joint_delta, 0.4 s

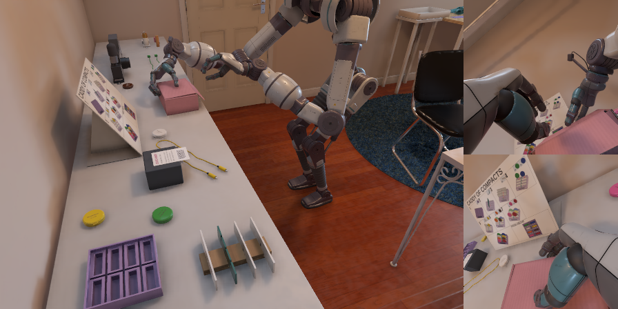R joints 68 15 -20 80 64 -68 47, 876 -1 913, -18 88 -43, 96 5 -29, 72, tips 10 17 152, 29 108 154, 6 111 155. L joints 39 19 -43 126 -61 -55 64, 684 17 956, 90 4 -43, -43 -2 -90, 22, tips 22 -37 153, 30 -80 154, 6 -78 154. Torso joints 417. Base. Camera 981 1407 1448, -23 -79 -56, -95 30 -2

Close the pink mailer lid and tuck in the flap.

R540492497450519428576509t501492500i500503500m500499499 L466488480454361522600487t500494500i500508500m500508500 B500500500
